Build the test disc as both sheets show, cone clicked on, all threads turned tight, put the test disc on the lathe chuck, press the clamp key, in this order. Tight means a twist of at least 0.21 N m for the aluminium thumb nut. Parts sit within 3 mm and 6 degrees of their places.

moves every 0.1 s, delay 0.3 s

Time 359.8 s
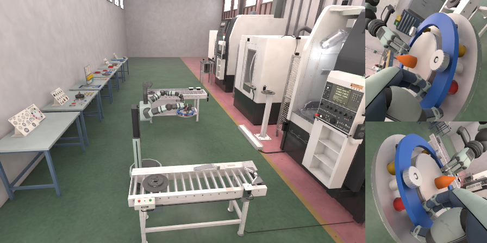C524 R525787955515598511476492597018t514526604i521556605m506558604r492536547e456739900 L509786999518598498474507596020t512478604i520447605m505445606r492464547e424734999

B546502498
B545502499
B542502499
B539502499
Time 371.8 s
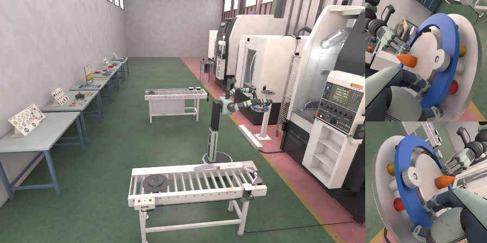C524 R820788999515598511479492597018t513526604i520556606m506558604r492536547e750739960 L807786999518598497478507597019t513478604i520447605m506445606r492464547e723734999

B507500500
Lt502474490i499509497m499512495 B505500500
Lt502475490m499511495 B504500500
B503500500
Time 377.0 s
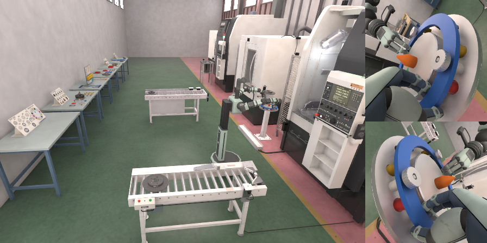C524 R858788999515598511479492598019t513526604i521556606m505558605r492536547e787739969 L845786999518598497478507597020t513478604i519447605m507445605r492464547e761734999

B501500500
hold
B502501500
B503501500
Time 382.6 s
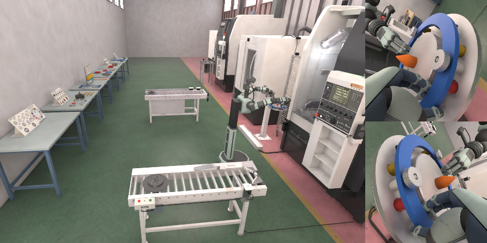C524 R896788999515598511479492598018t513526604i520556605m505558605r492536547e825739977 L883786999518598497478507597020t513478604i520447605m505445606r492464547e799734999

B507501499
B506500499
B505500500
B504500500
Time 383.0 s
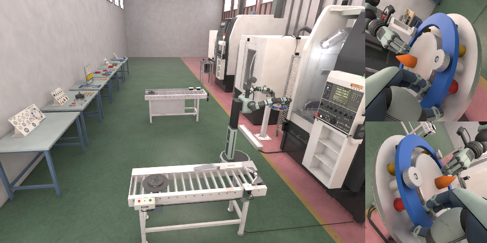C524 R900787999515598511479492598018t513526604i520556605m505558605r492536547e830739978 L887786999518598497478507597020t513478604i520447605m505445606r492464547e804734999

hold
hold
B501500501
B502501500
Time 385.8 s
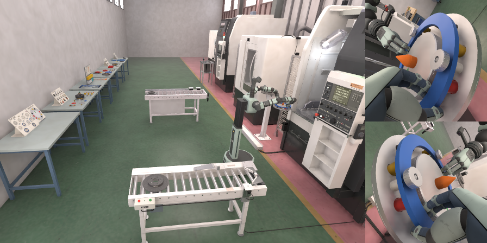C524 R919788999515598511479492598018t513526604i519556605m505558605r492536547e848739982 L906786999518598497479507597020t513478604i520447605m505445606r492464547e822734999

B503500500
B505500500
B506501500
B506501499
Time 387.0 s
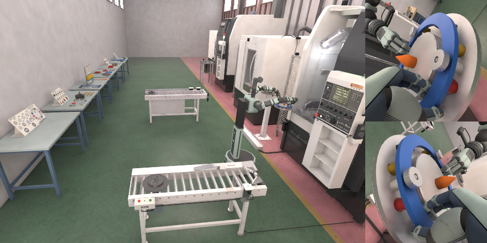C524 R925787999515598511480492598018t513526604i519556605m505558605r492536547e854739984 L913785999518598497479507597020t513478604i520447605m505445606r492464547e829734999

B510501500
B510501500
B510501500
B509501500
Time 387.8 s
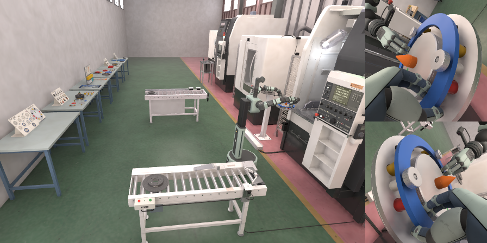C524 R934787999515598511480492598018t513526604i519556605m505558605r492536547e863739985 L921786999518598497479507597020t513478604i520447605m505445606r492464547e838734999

B506500500
B504500500
B503500500
B503501500
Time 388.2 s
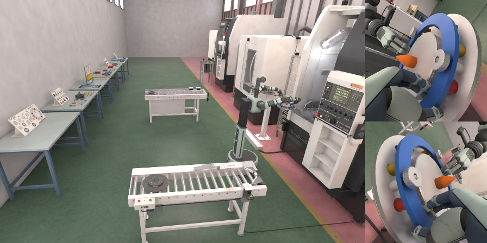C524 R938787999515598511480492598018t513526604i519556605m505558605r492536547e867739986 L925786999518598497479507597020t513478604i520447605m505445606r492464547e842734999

hold
hold
B501500500
B502500500
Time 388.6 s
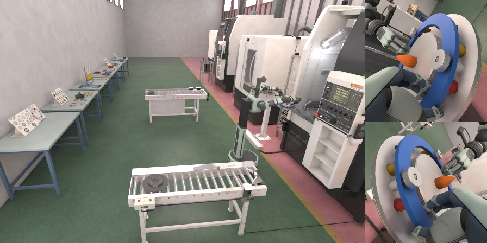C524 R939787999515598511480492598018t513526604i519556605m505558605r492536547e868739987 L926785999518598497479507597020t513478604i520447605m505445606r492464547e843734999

B504500500
B505500499
B507501499
B508501500
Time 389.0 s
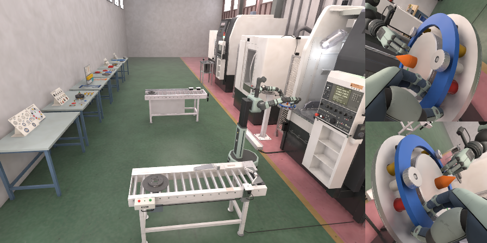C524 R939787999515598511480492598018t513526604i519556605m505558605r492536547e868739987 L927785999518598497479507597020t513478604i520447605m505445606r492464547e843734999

B508501500
B509501500
B510501500
B510501500
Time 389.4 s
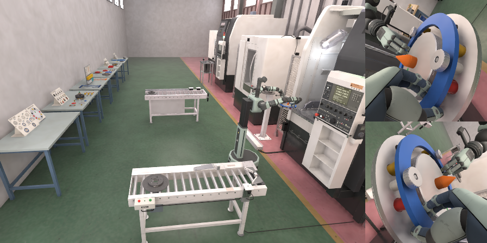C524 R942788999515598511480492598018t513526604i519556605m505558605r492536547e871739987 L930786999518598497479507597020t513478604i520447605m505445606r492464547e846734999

B510501500
B510501500
Rt502531484i499484494 B510501500
B510501500
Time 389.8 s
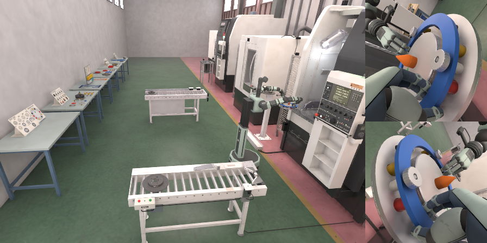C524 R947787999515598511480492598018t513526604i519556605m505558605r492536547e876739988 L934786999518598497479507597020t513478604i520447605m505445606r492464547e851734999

B510501500
B509501499
B508501499
B507501500
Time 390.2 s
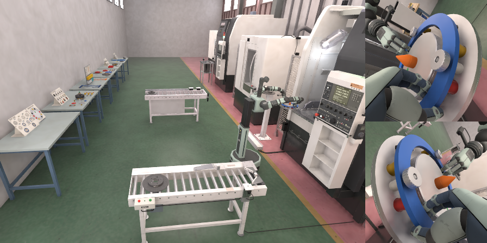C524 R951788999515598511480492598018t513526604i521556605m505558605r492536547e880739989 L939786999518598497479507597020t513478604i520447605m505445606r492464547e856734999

B506500500
Rt502530485i497485494m499487495 B505500500
B504500500
hold
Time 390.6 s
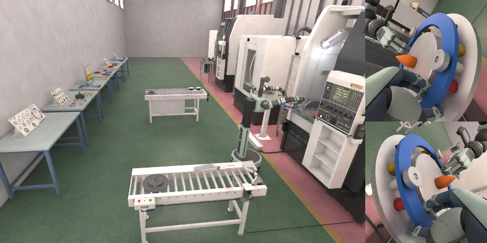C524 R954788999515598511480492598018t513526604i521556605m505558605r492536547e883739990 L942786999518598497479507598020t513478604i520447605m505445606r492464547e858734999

Rt503531484 B501500500
B501501500
B503501500
B506501500
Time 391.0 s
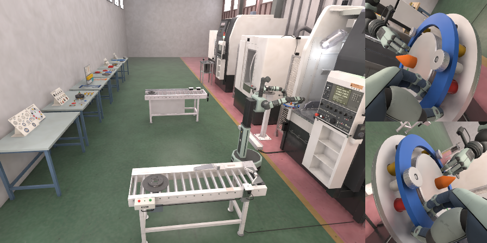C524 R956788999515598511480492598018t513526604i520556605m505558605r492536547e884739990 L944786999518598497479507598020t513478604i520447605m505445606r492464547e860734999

B508501500
B509501500
B509500500
Lt501473489m500514493 B508500500
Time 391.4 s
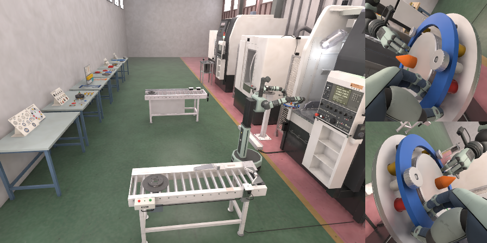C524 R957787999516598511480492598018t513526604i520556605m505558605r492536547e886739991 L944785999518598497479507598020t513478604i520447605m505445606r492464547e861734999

B506501500
hold
hold
Lt501472489i498509498 B501500500
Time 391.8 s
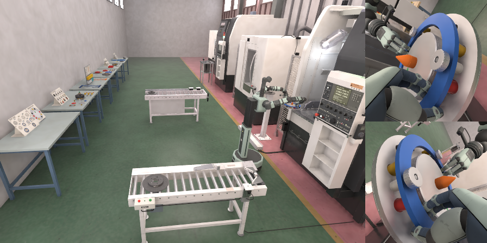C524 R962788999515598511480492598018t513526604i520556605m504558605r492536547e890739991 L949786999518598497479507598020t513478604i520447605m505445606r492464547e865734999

B503500500
Li498509497 B504500500
Lt501473489 B505500500
Lt501474490i499508497m499513494 B506501500
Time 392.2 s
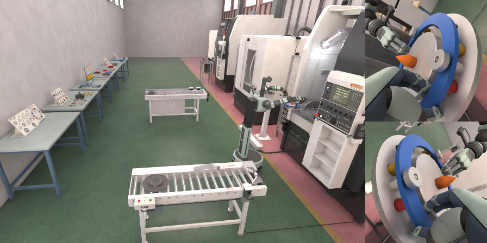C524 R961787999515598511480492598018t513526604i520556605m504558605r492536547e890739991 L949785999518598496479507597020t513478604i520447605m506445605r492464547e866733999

B507501500
B508501500
B509501500
B509501500
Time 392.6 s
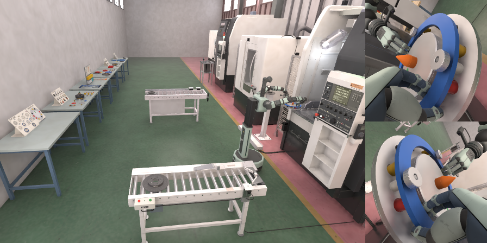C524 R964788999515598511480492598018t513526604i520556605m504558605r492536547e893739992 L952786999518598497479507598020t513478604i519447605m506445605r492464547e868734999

B509501500
B510501500
B511501500
B511501500
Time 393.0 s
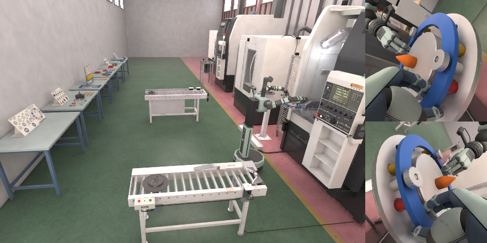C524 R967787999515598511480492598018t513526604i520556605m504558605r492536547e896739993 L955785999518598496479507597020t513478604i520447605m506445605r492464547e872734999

B510501500
B509501500
B509501500
B508501500
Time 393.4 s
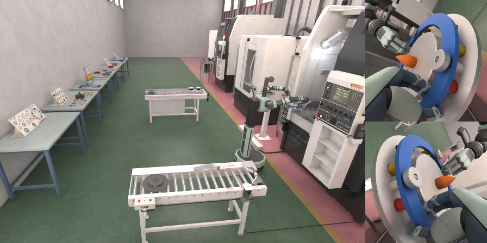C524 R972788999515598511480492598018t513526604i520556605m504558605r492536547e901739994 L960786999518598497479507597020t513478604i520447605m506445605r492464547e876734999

B508501500
B507501500
B506501500
B504501500
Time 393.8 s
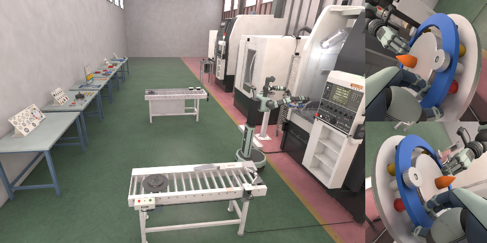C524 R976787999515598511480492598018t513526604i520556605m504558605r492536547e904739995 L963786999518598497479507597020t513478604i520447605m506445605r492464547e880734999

B503500500
hold
B501500500
B505501499
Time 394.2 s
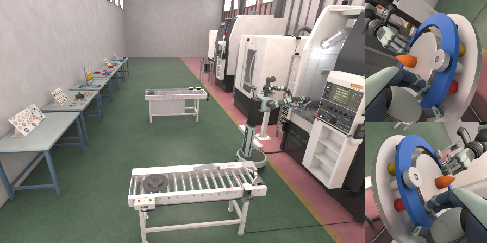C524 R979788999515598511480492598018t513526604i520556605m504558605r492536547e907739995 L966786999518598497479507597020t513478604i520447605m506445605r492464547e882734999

B513502499
B520502500
B527503500
B533504500
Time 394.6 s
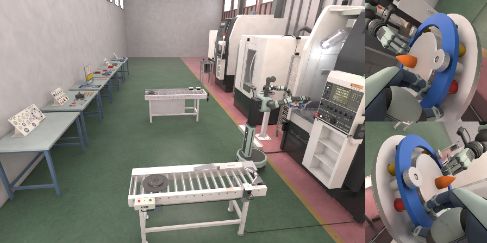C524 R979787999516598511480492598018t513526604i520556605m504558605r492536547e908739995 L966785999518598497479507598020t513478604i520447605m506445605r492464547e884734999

B538504500
B541504500
B543505500
B545505500
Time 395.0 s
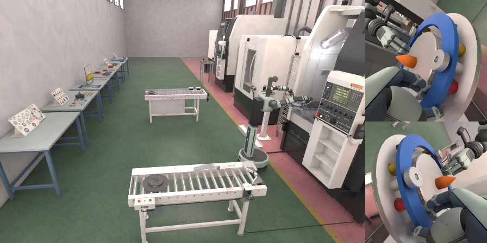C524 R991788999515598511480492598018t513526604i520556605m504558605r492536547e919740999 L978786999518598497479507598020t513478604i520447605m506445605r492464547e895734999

B545505500
B544505500
B541505500
B538504500
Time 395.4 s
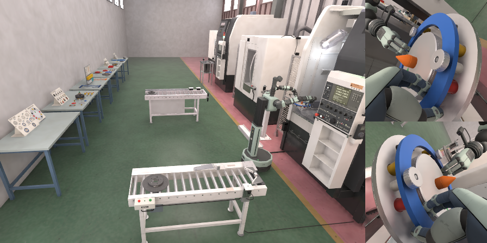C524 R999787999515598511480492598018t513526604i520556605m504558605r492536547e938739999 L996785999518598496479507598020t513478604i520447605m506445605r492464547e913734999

B533504499
B527503499
B520502500
B513501501
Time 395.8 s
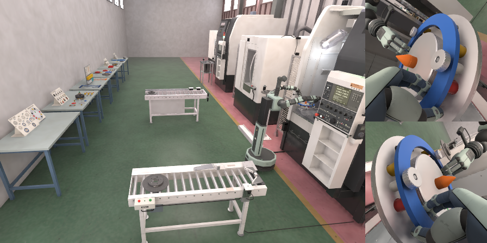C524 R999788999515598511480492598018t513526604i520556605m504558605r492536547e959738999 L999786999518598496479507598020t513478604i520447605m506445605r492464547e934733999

B506501500
R491494498
hold
hold
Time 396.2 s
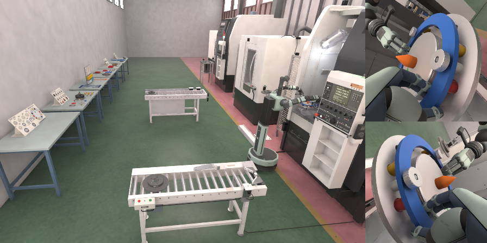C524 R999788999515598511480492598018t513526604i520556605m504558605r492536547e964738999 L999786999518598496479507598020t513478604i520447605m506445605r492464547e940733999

hold
hold
R497495499
hold
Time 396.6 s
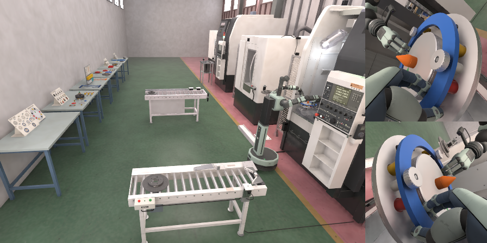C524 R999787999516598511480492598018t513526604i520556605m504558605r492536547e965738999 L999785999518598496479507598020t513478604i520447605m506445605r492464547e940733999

hold
hold
R493494498500500499500
hold
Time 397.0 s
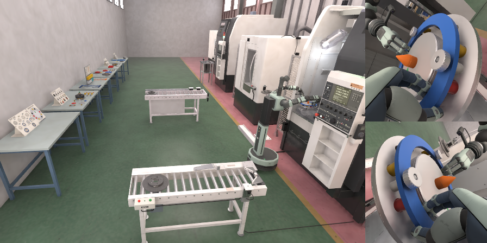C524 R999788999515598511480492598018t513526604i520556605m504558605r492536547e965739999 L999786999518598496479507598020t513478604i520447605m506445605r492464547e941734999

R496495499 L498495499
R499496499500501500500 L501496499500501499500
R501498498500502499500 L505497499500502498500
R503499497500503498500 L510499498501503498500
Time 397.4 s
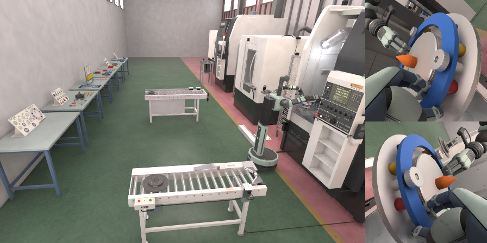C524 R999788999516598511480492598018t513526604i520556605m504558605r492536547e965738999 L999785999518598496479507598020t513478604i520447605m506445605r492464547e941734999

R505500497500504498500 L513500498501503498500
R505500497500504498500 L513500498501503497500
R504499497500504497500 L510499498501503497500
R501497498 L506498499500503498500
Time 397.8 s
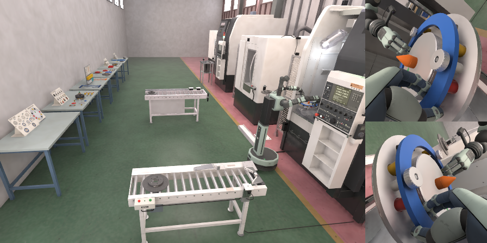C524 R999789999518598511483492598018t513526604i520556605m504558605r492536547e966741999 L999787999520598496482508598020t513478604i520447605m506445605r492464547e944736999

R497495499500502499500 L501496499
R494494499 L496494499501500499500
hold
hold
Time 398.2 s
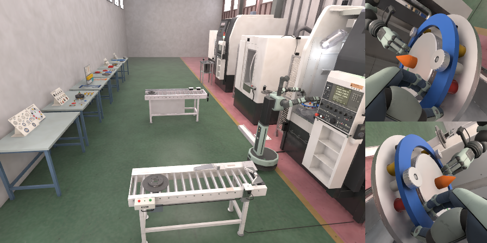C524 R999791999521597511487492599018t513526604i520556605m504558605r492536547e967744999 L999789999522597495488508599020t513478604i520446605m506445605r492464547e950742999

R493494499
Rm500486494
L494495499500500500500
hold
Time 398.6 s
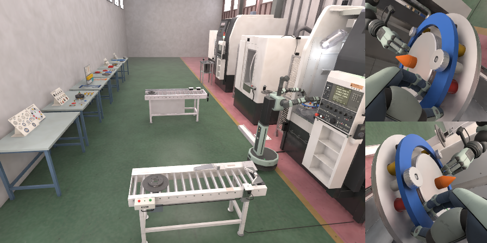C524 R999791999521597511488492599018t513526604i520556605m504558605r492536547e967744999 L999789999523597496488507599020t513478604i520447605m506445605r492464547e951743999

hold
hold
Lt502473489
B502500500
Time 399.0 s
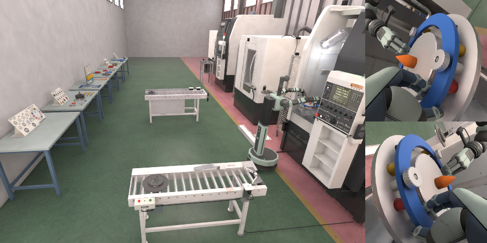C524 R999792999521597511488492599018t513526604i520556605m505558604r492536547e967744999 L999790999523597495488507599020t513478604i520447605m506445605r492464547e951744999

B503500500
B504500500
B505500500
B507499500
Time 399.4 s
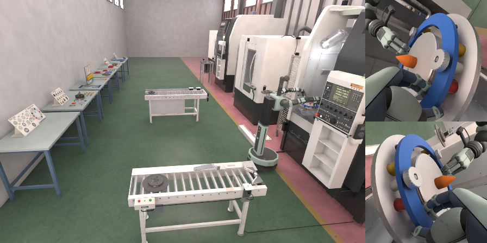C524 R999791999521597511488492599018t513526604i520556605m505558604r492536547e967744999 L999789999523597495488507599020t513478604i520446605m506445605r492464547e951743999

B508499500
B508499500
B509500500
B510500500
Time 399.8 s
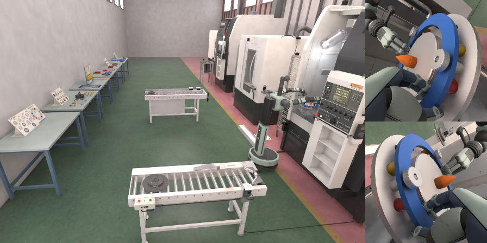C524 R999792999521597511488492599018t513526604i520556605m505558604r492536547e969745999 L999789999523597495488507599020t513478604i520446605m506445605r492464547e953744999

B510499500
B510499500
B510500500
B510500500
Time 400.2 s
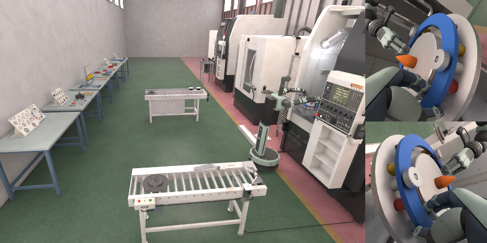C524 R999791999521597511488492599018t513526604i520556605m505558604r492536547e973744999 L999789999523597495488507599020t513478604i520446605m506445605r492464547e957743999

B510499500
B510499500
B510499500
B509500500
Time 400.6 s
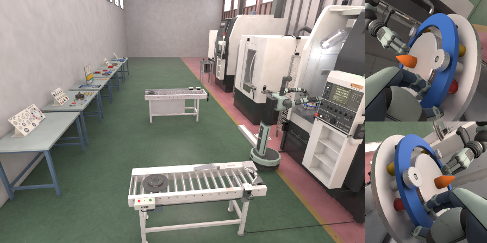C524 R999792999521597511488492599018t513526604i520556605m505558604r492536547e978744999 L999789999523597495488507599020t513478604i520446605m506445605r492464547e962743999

B508500500
B507500500
B506499501
B505499501
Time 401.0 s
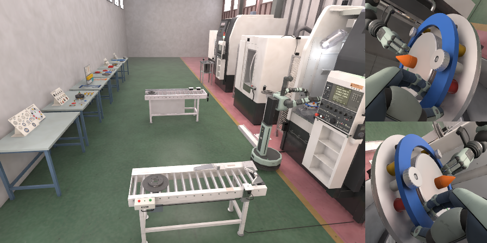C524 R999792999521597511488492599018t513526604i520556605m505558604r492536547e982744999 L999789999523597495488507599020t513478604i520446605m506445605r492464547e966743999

B504500500
R492494498 L492494498
hold
B501500500
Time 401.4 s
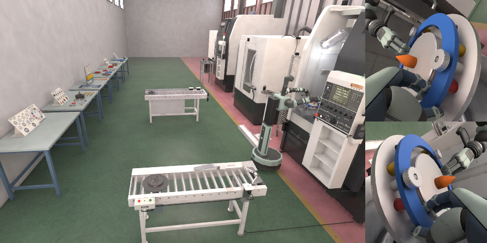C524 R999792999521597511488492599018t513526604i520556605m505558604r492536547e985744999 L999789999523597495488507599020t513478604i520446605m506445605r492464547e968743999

hold
B502500500
B504499500
B506499500
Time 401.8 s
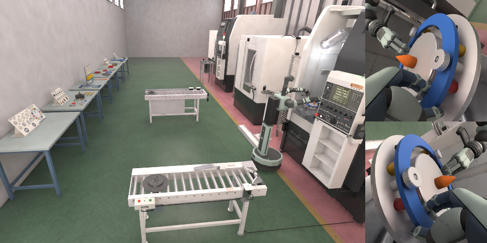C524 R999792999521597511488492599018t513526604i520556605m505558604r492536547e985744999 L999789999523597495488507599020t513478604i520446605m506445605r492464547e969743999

B506500500
L494494499 B507500500
B508499500
B509499500
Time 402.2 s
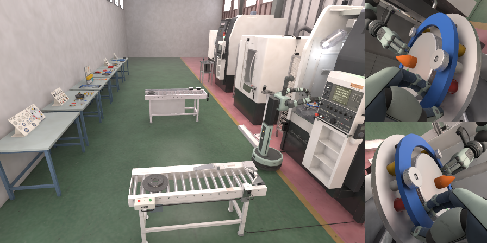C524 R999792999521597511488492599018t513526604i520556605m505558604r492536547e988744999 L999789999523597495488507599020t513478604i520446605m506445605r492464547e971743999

B509500500
B510500500
B510499500
B511499500
